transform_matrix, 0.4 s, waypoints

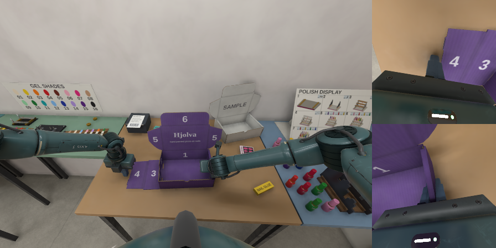R 508 -112 842, 56 2 -83, 3 -100 0, 9. L 478 277 832, 1 3 -100, -7 -100 -3, 0. Base. Head 0 40. Camera 109 0 1434, 77 0 -64, 0 -100 0
right matrix: 0.831 0.033 0.555 0.508 0.030 -0.999 0.015 -0.112 0.555 0.004 -0.832 0.842; gripper: 0.009
left matrix: 0.997 -0.072 0.007 0.478 -0.072 -0.997 0.028 0.277 0.004 -0.029 -1.000 0.832; gripper: 0.000
base: 0.000 0.000 0.000
head: -0.002 0.699

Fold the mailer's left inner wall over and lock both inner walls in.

right matrix: 0.826 0.038 0.562 0.509 0.032 -0.999 0.020 -0.113 0.562 0.002 -0.827 0.821
left matrix: 0.998 -0.070 -0.003 0.479 -0.070 -0.997 0.034 0.262 -0.005 -0.034 -0.999 0.830; gripper: 0.001
